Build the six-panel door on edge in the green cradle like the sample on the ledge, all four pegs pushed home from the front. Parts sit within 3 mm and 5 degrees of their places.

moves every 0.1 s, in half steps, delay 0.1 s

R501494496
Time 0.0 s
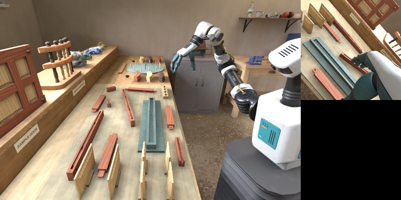C525 R550564477500600500405500469096t515488623i521606624m504606625r487607622l472604602e623568520

R498494498
R490490503498500502500
R477486511493502505500
R461480522489504508500
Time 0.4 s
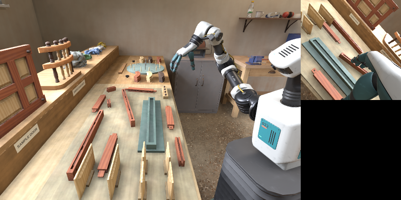C525 R548563479498600498405498470096t515488623i521606624m504606625r487607622l472604602e621569520

R444480533485504510500
R432480543482506513500
R419488553477510511500
R406500563477512509500
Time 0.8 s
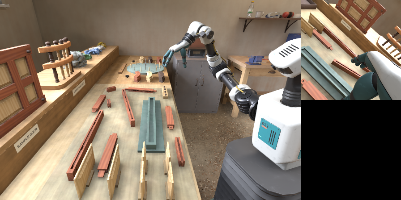C525 R534560487490598484404487476096t515488623i521606624m504606625r487607622l472604602e610578521

R401516565477514506500e419556488
R396532564476516504500e416560480
R396552562476518500500e417558474
R399570554479518493500e423558469
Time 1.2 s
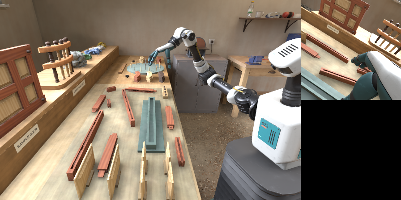C525 R515566499486594470403482487096t515488623i521606624m504606625r487607622l472604602e597586518

R407582542482516490500e430552466
R418588530484514488500
R432590520488512486500
R445582512492510487500
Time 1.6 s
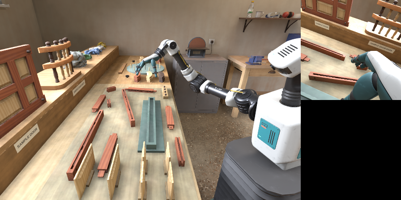C525 R495586507491590458400490500096t515488623i521606624m504606625r487607622l472604602e580599510

R460570504494508489500
R476548500497506492500
R490526499
R498508498500500498500
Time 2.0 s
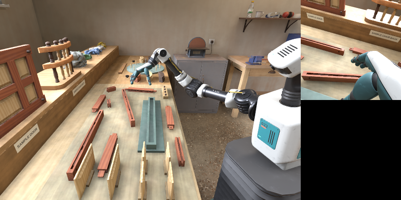C525 R488597508495589455400496504096t515488623i521606624m504606625r487607622l472604602e576603506

hold
hold
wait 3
R506494497
R508492497
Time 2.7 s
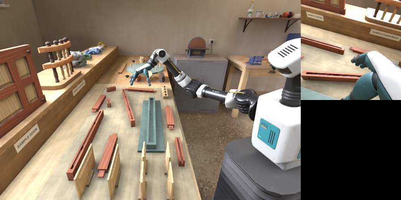C525 R488598508496589455400497504096t515488623i521606624m504606625r487607622l472604602e574604505

R508492497
hold
hold
R501500496t500501500i500499500m500499500r500499500l500499500
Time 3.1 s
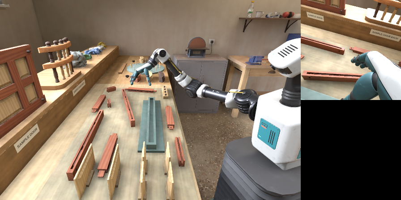C525 R488597508496589455400497504096t515488623i521606624m504606625r487607622l472604602e575604506

R486510488504502499500t500512501i500488501m500488500r500488500l500491505
R468522478508504499500t500511501i500487501
R457532472512504498500t500515501i500486501m500488500r500489500
R460532474512504498500t500513500i500488500m500488500r500488500l501490504
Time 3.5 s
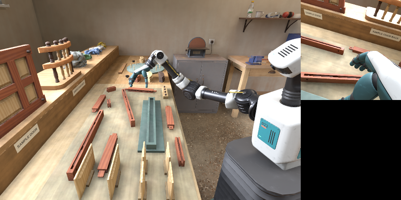C525 R484601505495591458400498506081t515498624i521594625m504596625r488596622l472597606e571606502

R477518483508504499500t500513500i500488500m500488500r500488500l501489502
R495502493t500512500i500490500m500488500r500488500l500488502
Rt500511500i500490500m500488500r500488500l500489500
Rt500504500i500498500m500499500r500494500l500495500
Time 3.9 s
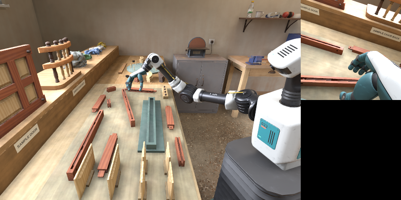C525 R479605503495593462400498508053t515513624i521580626m504582625r488582622l473583610e566608496

Rt501516498i500491499m500496499r500494500l500495500
Rt500502500i500498500m500497500
Rt501511498i500491499m500494499
Rt499495500i500501500m500497500 B502500509
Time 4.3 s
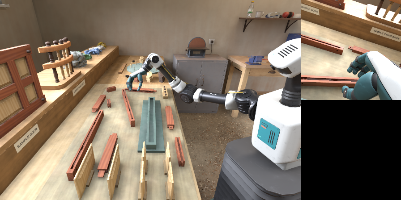C525 R479605503495593462400498508036t515523624i521573625m504576625r488575622l472577610e566609496

Rt500496500 B505500525
Rt499494501 B509500543
B512500557
R499498496 B513500564
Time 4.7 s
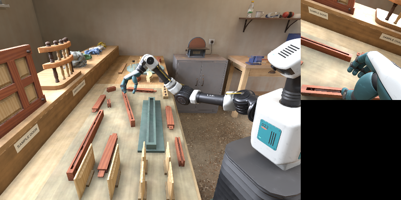C525 R469604487498592462400498499039t515520624i521574625m504574625r488575622l472577610e558609490

B513500563
B511500553
B508500539
B504500521
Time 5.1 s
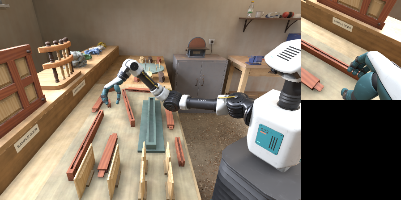C525 R452605453505593463402498482040t515519624i521574625m504574625r488575622l472577610e539609470

hold
hold
hold
hold
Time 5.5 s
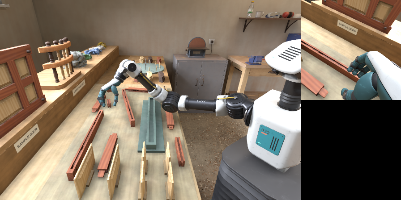C525 R451604449506593463402498480040t515519624i521574625m504574625r488575622l472577610e536608466

hold
hold
hold
R489510483506502501500
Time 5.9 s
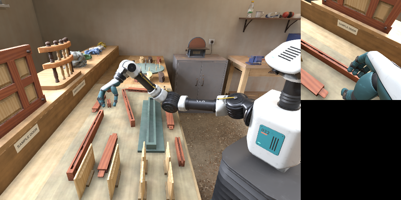C525 R450605448506593462402498480040t515519624i521574625m504574625r488575622l472577610e536608466

R473526466512506500500
R456544448518510499500
R449548441522512501500
R446552437527512502500
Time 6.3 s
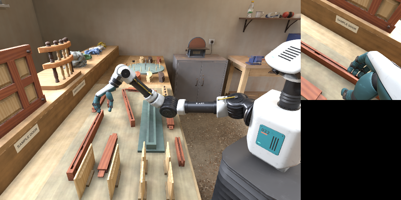C525 R443612442505596471401500485040t515519624i521574625m504574625r488575622l472577610e532611456

R448552437529512502500
R453550440529514502500
R457546444529512504500
R469536456525508504500
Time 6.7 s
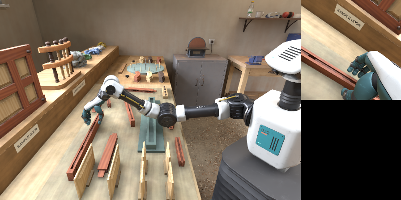C525 R432623430502599489400502494040t515519624i521574625m504574625r488575622l472577610e527610435

R479524469519506503500
R490510485510504502500
hold
R504496499
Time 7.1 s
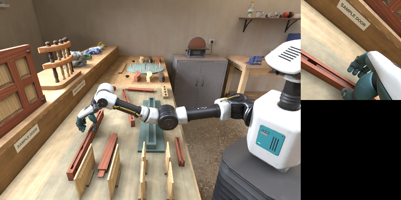C525 R428628425501600500400501497040t515519624i521574625m504574625r488575622l472577610e527607424

R506496499500500502500
hold
hold
hold
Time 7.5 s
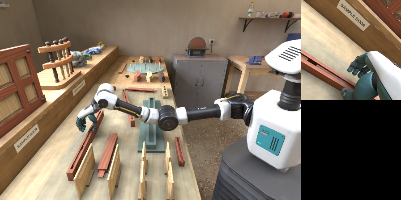C525 R428628425500600500400500497040t515519624i521574625m504574625r488575622l472577610e527608424

R506520499
R508544497t500503500i500497500m500496500r500497500l500497500
R508552497t501505499i500498500m500499500
R506542497t500503500i500497500m500497500
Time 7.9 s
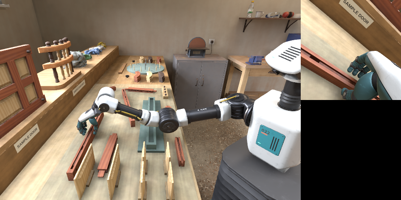C525 R428635424500600500400500497035t515522624i521572625m504572625r488572622l472575610e528614425

R506522499t500506499i500498500m500499500
R506506499t500498500i500501500m500501500
Rt500506499i500496499m500499500
R504496499t500502501i500496500m500496500r500495500l500496500
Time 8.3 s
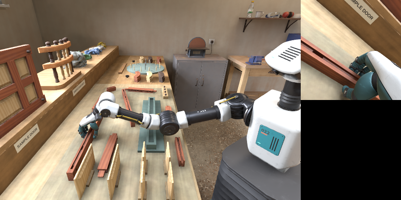C525 R428639424500600500400500497032t515524624i521571625m504572625r488572622l472574610e529617426

Rt500509501i500489500m500489500r500488500l500489500
Rt500509501i500501501m500489500r500488500l500488500
Rt500500499i500501500m500501500r500499499l500496500
Rt501506497i500499499m500503499r500500499
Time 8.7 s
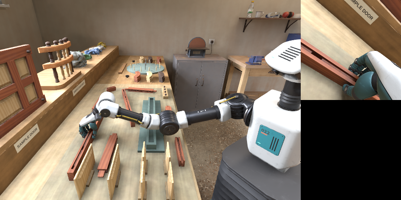C525 R428639424500600500400500497022t515528625i521567626m504565626r487564623l472564610e528616426

Rt501515494i500493498m500501498l501503500
Rt502517494i500491497m500497498r500497499
R504490499500494500500t501517495i500491498m500495499l500497499
R504486499500488500500r501496499l500498499
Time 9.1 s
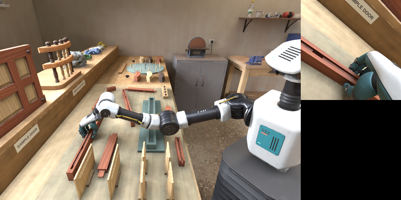C525 R428639424500600500400500497020t515531623i521566625m504567624r487566622l473566610e529616426

R504476499t501515496i499491498
R504466499t500515495i499489497
R504458499r500497499
R506454499t500517495i500488497m500495499
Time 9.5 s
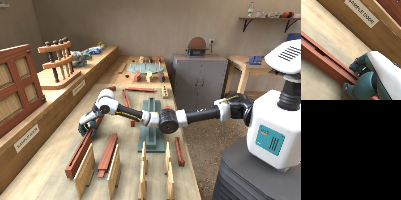C525 R428634424500600500400500492019t516532623i521566625m504566625r488565622l473564609e528613426

R506460499
R504470499
R504484499
hold
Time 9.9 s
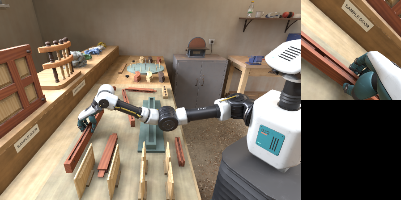C525 R428629424500600500400500492019t516531624i521565625m504565625r488564621l473564609e527609425

hold
R512474510497502507500
R518452524492504513500
R526434539489504518500
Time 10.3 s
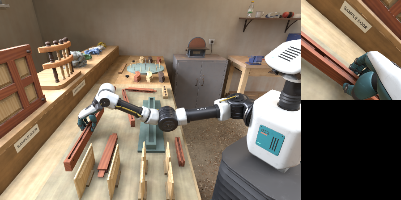C525 R429625426496600498400496493019t516531624i521565625m504565625r488564621l473564609e527612428

R532426542489504522500
R534428537491502522500
R530442528492500517500
R518464515
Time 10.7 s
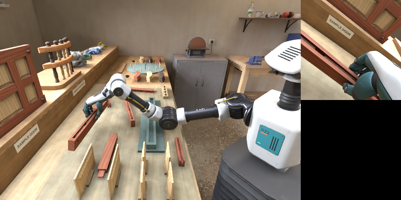C525 R434612434482598491402481496019t516531624i521565625m504565625r488564621l473564609e530619441

hold
Rt499518494m501495498r500498500
hold
hold
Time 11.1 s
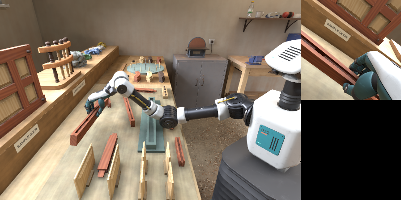C525 R435611434481598490402480496019t516531624i521565625m504565625r487565622l473564609e530618443

B497500500
B489502500
B478503500
B466505500
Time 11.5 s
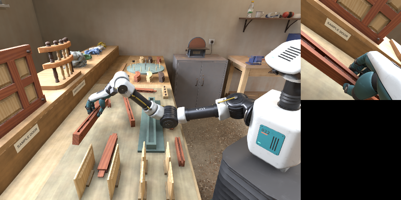C525 R438612436481598491402481496019t515531624i521565625m504565625r487565622l473565609e534619445

B456506499
R509492503 B446508499
B440508499
B436509500
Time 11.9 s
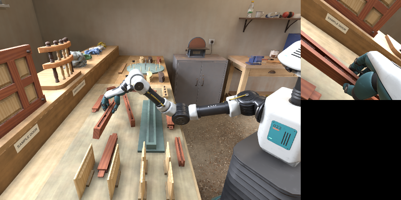C525 R456611445481598490402480496019t515531624i521565625m504565625r487565622l473565609e548619452

B433509499
B432510499
B435510499
B440509500
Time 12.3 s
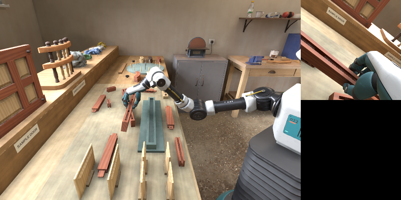C525 R481611457481598490402480496019t515531624i521565625m504565625r487565622l473565609e573619464

B445508500
B453506500
B463505499
B475503499
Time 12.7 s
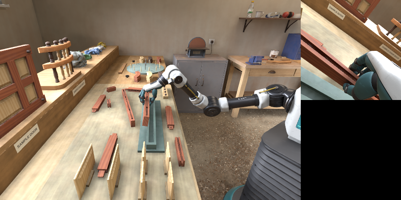C525 R502611467481598490402480496019t515531624i521565625m504565625r487565622l473565609e595618473

B486502500
hold
hold
hold
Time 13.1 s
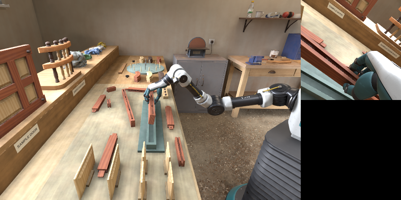C525 R506611469481598490402480496019t515531624i521565625m504565625r487565622l473565609e601618477

hold
hold
hold
hold
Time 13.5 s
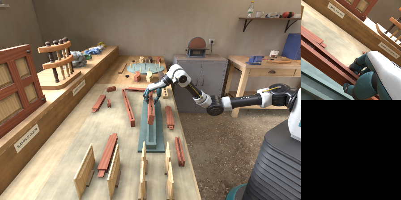C525 R506611469481598490402480496019t515531624i521565625m504565625r487565622l473565609e601618477

hold
hold
R504494499
R506494501500500502500
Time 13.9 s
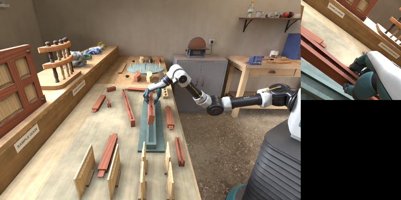C525 R506611469481598490402480496019t515531624i521565625m504565625r487565622l473565609e601618477

R512500502505500507500
R519506503508500513500
R523512505511500519500
R523516505511498519500
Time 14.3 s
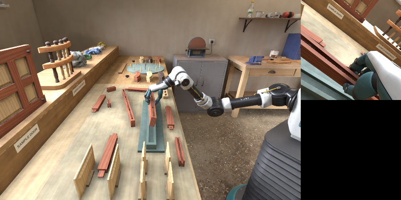C525 R508613470473596495404473495019t515531624i521565625m504565625r487565622l473565609e605625483

R518522501508498511500
R510524501
R504516499
hold
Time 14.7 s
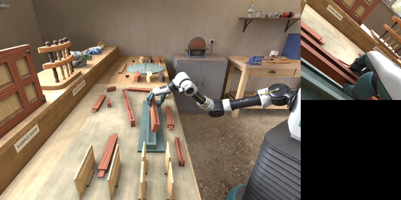C525 R510618470468595498405468493019t515531624i521565625m504565625r487565622l473565609e609629489

hold
R504492499
hold
hold
R501508496502504502500
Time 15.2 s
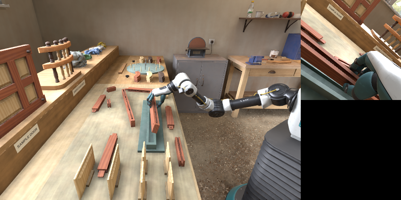C525 R510619470469595498405469493019t515531624i521565625m504565625r487565622l473565609e609630489

R499518494503506504500
R499516494503506504500
hold
hold
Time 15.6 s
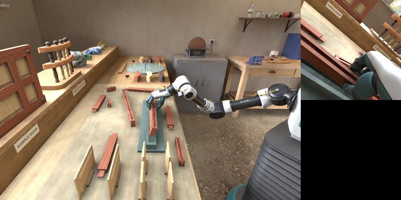C525 R509622470467594500406467496019t515531624i521565625m504565625r487565622l473565609e610632488

hold
hold
R504492499500498498500
R504494499
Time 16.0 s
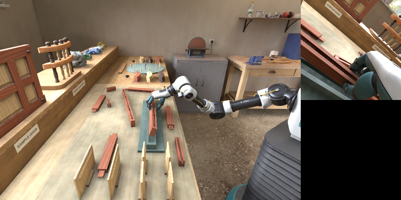C525 R509622470467595500406467496019t515531624i521565625m504565625r487565622l473565609e610632487

R504498501
R504506499
R504506499
R504504499502502500500
